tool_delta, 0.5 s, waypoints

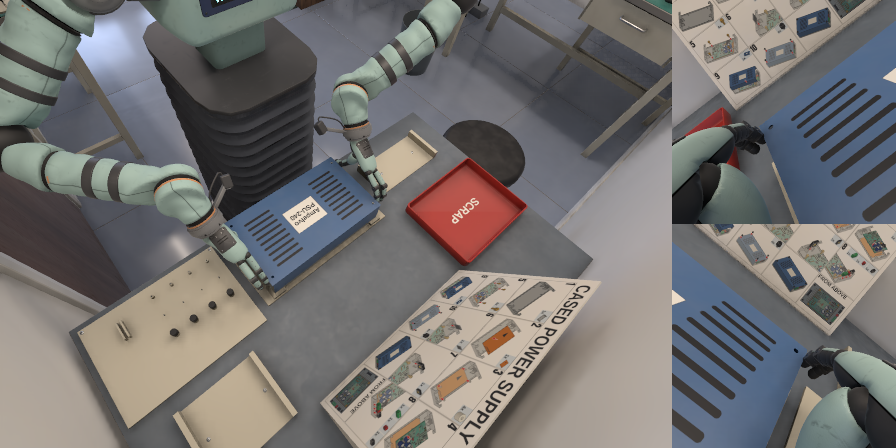R -132 679 277, 12 99 10, 64 0 -77, 81, tips 14 -31 89, 18 110 90, 3 110 91. L 105 684 483, -14 98 -13, -68 0 73, 81, tips 12 31 89, 17 -110 89, 3 -111 91. Base. Camera 731, 7 88 48, 100 -8 0

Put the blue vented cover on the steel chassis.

R503500507500501500500t506500499i505499500m500500500 L503501503500499500500t509501501i506501501m500500500 B500500500
